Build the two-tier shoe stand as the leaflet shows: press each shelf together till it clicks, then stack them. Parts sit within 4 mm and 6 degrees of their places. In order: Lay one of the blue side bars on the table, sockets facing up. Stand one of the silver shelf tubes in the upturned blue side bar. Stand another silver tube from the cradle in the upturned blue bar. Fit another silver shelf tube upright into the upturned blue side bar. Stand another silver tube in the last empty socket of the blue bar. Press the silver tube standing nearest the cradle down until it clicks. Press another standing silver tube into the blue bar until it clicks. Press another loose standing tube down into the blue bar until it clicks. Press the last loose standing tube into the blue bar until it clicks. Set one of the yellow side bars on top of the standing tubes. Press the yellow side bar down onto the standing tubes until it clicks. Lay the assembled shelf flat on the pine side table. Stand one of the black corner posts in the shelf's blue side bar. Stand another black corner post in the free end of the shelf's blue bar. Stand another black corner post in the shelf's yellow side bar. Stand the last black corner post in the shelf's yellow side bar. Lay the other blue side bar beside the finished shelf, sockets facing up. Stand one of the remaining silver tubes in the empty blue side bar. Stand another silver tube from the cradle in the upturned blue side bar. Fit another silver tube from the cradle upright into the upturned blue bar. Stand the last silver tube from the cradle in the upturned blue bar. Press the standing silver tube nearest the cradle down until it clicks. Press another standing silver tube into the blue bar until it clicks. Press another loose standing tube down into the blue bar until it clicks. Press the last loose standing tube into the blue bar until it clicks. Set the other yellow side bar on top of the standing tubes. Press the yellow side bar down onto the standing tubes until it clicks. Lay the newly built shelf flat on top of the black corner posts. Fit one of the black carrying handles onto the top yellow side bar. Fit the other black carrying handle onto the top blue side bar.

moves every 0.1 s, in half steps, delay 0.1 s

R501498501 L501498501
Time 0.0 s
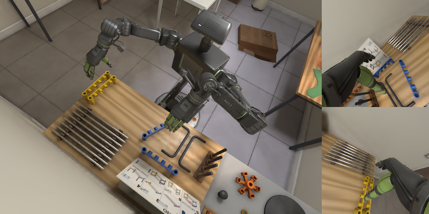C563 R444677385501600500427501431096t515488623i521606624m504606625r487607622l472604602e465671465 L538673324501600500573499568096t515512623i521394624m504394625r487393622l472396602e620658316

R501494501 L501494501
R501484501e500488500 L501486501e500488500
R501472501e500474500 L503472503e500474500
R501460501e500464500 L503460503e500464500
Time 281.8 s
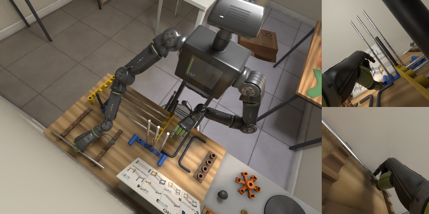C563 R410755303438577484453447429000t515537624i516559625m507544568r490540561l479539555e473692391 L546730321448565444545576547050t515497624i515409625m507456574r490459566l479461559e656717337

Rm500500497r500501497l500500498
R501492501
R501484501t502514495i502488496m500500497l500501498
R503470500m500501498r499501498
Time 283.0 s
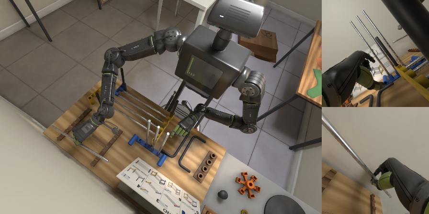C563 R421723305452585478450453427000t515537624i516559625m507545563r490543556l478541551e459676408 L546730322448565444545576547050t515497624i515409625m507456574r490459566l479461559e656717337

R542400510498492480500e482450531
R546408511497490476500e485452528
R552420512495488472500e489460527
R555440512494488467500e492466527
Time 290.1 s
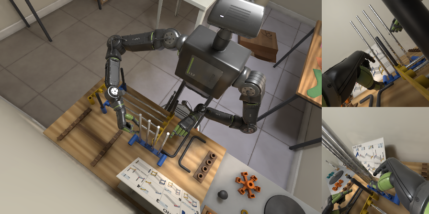C563 R494705320586543471468500405007t515531624i515562625m507544568r490542560l479539556e459675432 L546730321448565444545576547050t515497624i515409625m507456574r490459566l479461559e656717337

R486424494499482496500
R492410488497478494500m500499504r500500502
R498402489499476493500r500500502e489476456
R500400492500474494500m500501502
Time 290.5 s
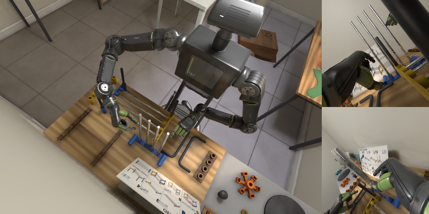C563 R490690319590540482480500402006t515531624i515562625m507543572r490539564l478539559e458673428 L546730322448565444545576547050t515497624i515409625m507456574r490459566l479461559e656717337

R502398496500472497500m500501501r500501501
R501400499499472499500
R503400503499472499500
R505402506500472500500
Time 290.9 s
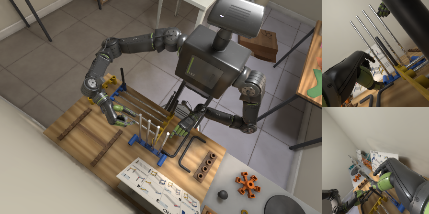C563 R490668319593537500500500400007t515531624i515562625m507543574r490540566l478539559e456667416 L546730321448565444545576547050t515497624i515409625m507456574r490459566l479461559e656717337

R513420507500476500500e499466455
R521442511500480500500e500472470
R529476511
R531502509500496500500
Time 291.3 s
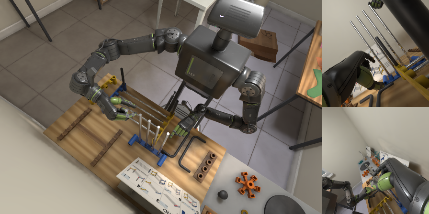C563 R492651321591537517518500402007t515531624i515562625m507543574r490540566l478539559e455660407 L546730321448565444545576547050t515497624i515409625m507456574r490459566l479461559e656717337

R521510505
hold
hold
hold
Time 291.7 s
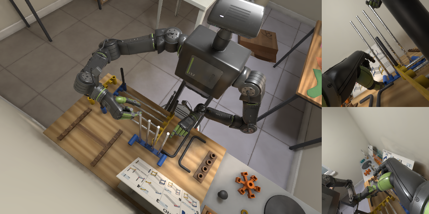C563 R496652322591537519520500402007t515531624i515562625m507543574r490540566l478539559e455661407 L546730322448565444545576547050t515497624i515409625m507456574r490459566l479461559e656717337

hold
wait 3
R501506501
R501512501
R503516503
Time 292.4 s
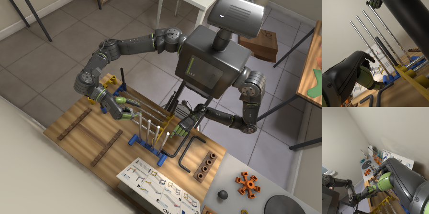C563 R496653322591537519520500402007t515531624i515562625m507543574r490540566l478539559e455661407 L546730321448565444545576547050t515497624i515409625m507456574r490459566l479461559e656717337

R504516502
R503514500
R503512500
R503514503i500501500
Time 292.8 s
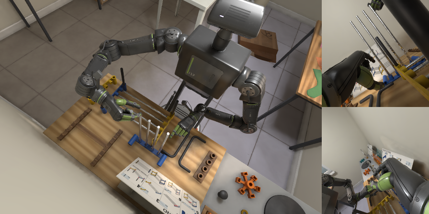C563 R496656322591537518520500402007t515531624i516562625m507543574r490540566l478539559e456663408 L546730322448565444545576547050t515497624i515409625m507456574r490459566l479461559e656717337

R503518503
R501524501
R501528501i498503501
Ri497504501
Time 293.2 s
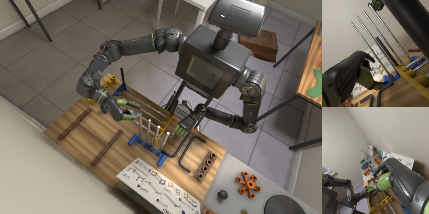C563 R496657322592536518520498402006t515531624i518560625m507543574r490540566l478539559e456664408 L546730322448565444545576547050t515497624i515409625m507456574r490459566l479461559e656717337

R500526500i496504501
Ri496504501
Ri495505501
hold
Ri495505501
R501530499
Ri495506501
R501532501i494506501
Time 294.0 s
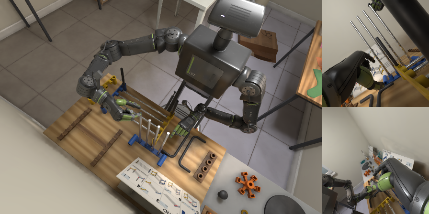C563 R496657322592536517520497402006t515531624i517561625m507543574r490540566l478539559e456665409 L546730322448565444545576546050t515497624i515409625m507456574r490459566l479461559e656717337

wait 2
Ri493506501
hold
R500530497i493507501
R500512497i493507501
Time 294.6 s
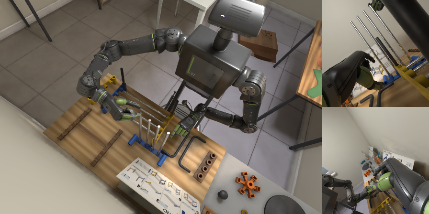C563 R496657323592535517520496402007t515531624i516561625m507543574r490540566l478539559e456665409 L547730322448564444545576546050t515497624i515409625m507456574r490459566l479461559e656717337

R503494497i493507501
R503482497
R507472496
R524476488i499496499e499482487
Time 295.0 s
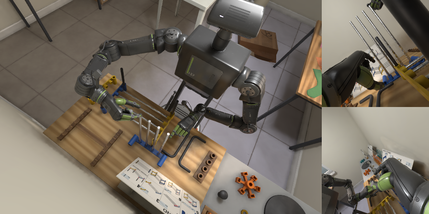C563 R495655322591537518520500402010t515531624i514569627m507543574r490540566l478539559e456663408 L546730321448565444545576547050t515497624i515409625m507456574r490459566l479461559e656717337

R545486477i501494498
R549498473
R542508474
R525516485
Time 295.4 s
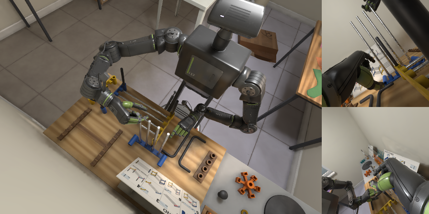C563 R503653317591537519520500402007t515531624i515563625m507543574r490540566l478539559e456661404 L546730322448565444545576547050t515497624i515409625m507456574r490459566l479461559e656717337

R509518497
R503516503
R501512504
R501514501
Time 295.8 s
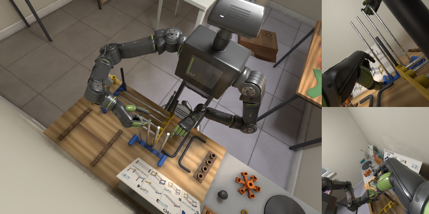C563 R505656316591537519520500402007t515531624i516562625m507543574r490540566l478539559e457663402 L546730322448565444545576547050t515497624i515409625m507456574r490459566l479461559e656717337

R501520501
R500526500
R499530501i498502501
Ri498503501
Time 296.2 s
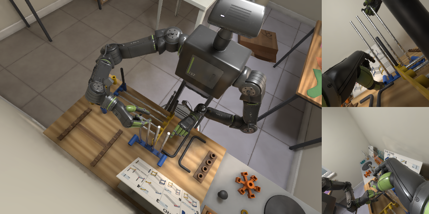C563 R506657316592536518520498402006t515531624i517561625m507543574r490540566l478539559e457665403 L546730322448565444545576547050t515497624i515409625m507456574r490459566l479461559e656717337

Ri497503501
Ri496504501
R500526500i495504501
hold
R501530501i495504501
R501534501i495504501
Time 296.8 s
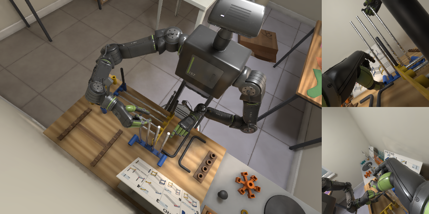C563 R505657316592536517520497402007t515531624i517561625m507543574r490540566l478539559e457665403 L546730322448565444545576546050t515497624i515409625m507456574r490459566l479461559e656717337

hold
Ri494505500
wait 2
R500512497i494505501
R500492497i493505501
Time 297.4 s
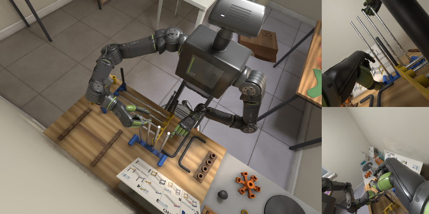C563 R506657316592535517519496402007t515531624i517562625m507543574r490540566l478539559e457666403 L547730322448564444545576546050t515497624i515409625m507456574r490459566l479461559e656717337

R500480497i494504500
R506472497
R524476488i499497499e501482483
R545486477i501496499
